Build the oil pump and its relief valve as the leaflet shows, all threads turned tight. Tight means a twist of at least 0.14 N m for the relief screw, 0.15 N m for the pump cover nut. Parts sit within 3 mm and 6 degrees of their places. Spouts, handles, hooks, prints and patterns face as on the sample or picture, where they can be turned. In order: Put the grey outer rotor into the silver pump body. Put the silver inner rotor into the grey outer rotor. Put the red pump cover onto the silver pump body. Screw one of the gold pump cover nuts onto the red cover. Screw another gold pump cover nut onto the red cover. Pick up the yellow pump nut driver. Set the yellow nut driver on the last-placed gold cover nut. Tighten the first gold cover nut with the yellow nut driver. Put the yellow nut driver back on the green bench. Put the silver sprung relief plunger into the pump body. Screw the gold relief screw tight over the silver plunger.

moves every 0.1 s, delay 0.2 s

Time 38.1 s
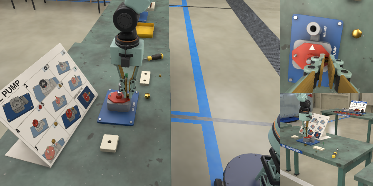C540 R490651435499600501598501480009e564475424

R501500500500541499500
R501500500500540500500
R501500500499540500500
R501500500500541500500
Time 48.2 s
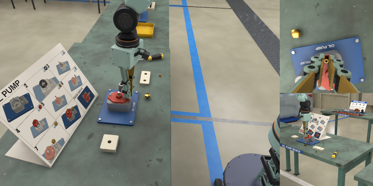C540 R490651435499600500450500413009e564475424

R501500500499540500500
R501500500499540500500
R501500500499541499500
R501500500500541500500
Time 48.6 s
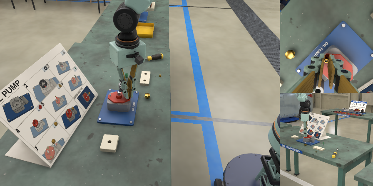C540 R490651435499600500409499458009e564475424

R501500500500540500500
R501500500500540500500
R501500500500540499500
R501500500500541500500
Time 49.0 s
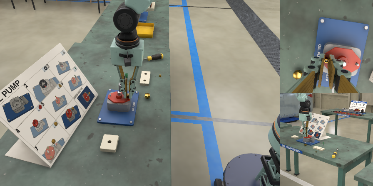C540 R490651435499600500402499519009e564475424

R501500500499540500500
R501500500499540500500
R501500500500540499500
R501500500500540499500
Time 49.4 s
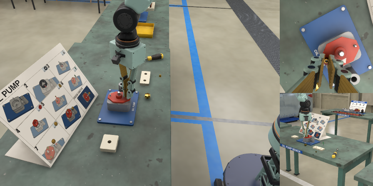C540 R490651435499600500431500572009e564475424

R501500500500538500500
R501500500500525500500
hold
hold
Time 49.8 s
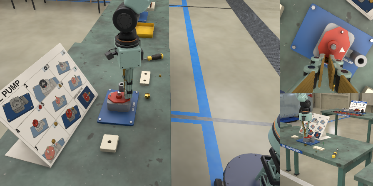C540 R490651435500600500481500598009e564475424

R501500500500500500500
hold
R501500500500500500510
R501500500500500500504
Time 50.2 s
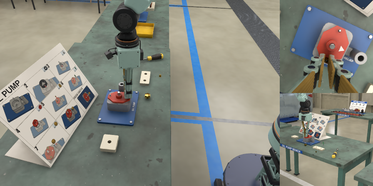C540 R490651435500600500485500599009e564475424

hold
hold
hold
hold
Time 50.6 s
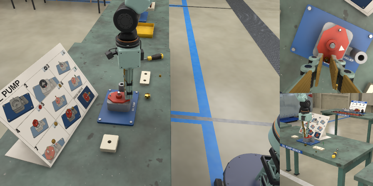C540 R490651435499600500485500599015e564475424

R500500500500498500500
R500500500500485500500
R500500500500469500500
R500500500500461500500
R500500500500460500500
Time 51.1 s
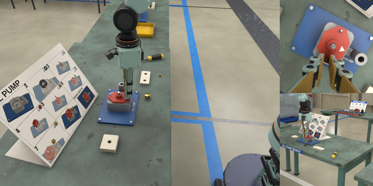C540 R490651435500600500475500597013e564475424

R500500500500460500500
R499500500500460500500
R499500500500460500500
R500500500500460500500
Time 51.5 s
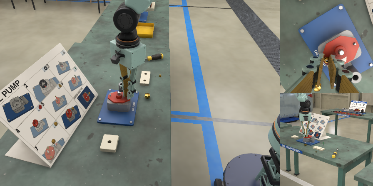C540 R490651435499600500424500565013e564475424

R501500500500460500500
R500500500501460500500
R500500500501460500500
R500500500500460499500
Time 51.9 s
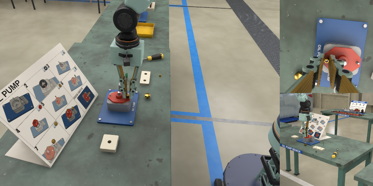C540 R490651435499600500400499508013e564475424

R500500501500461499500
R500500500500460500500
R500500500500460500500
R500500500500460500500
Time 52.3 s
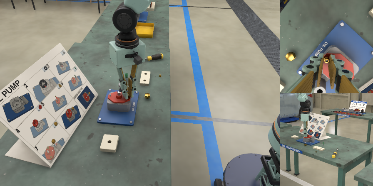C540 R490651435500600500414500449013e564475424

R500500500500461500500
R501499500500460500500
R500500500500460500500
R500501500500461500500
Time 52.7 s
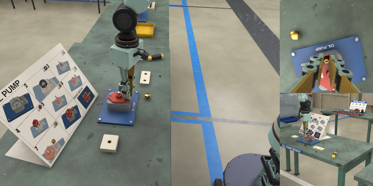C540 R490651435500600500459500409013e564475424

R500500500500460500500
R500499500500460500500
R500500500500460500500
R500500500500460500500
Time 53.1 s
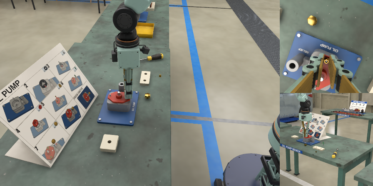C540 R490651435500600500520500402013e564475424

R500500500500461500500
R500500500500460500500
R500500500501460500500
R500500500501460500500
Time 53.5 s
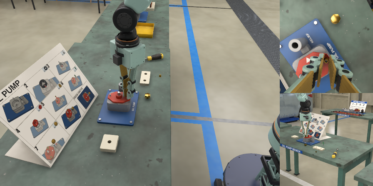C540 R490651435500600500573500432013e564475424

R500500500500461500500
R500500500500460500500
R500500500500460500500
R500500500500461500500
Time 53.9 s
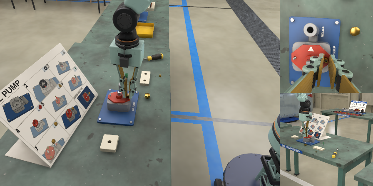C540 R490651435500600500599500487013e564475424

R500500500500460500500
R500500500500464500500
R500500500500479500500
hold
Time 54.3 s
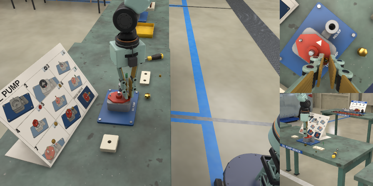C540 R490651435500600500592500540013e564475424

hold
R500500500500501500487
hold
hold
